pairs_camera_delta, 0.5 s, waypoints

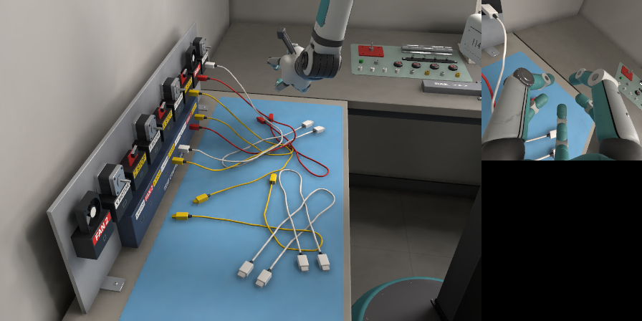R 129 -243 1238, -19 -10 98, 92 34 21, 49, tips 0 -32 147, 31 -10 147, 19 26 147, -19 26 147, -31 -10 147. Camera 688, -1 -81 -59

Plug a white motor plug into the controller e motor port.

position x=+59 y=+57 z=-8 rotation rx=-9.4 ry=+31.5 rz=+19.8 grip=+1 thumb thumb_x=+0 thumb_y=+0 thumb_z=+0 index index_x=-1 index_y=+0 index_z=+0 middle middle_x=+0 middle_y=-1 middle_z=+0 ring ring_x=+0 ring_y=+0 ring_z=+0 little little_x=+0 little_y=+0 little_z=+0
